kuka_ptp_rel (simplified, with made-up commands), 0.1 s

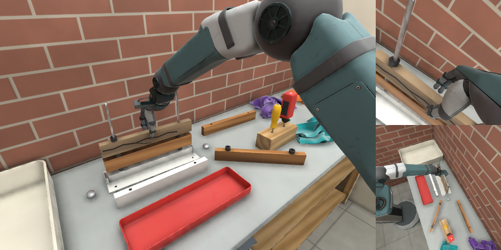R joints -10 40 80 22 10, 736 143 163, 0 11 -99, 100 4 0, 39, tips 15 20 124, 24 74 125, 6 74 125. Torso joints 616. Base. Camera 105 299 527, 79 -39 -48, -46 -89 -3

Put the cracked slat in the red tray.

PTP_REL {A1 0.14, A2 0.42, A3 -0.24, A4 0.01, A5 -0.12}
GRIP(34.5)
SET_thumb({thumb_x 0.0, thumb_y -7.5, thumb_z 1.0})
SET_index({index_x 0.0, index_y 1.1, index_z 0.0})
SET_middle({middle_x 0.2, middle_y 1.9, middle_z 1.0})
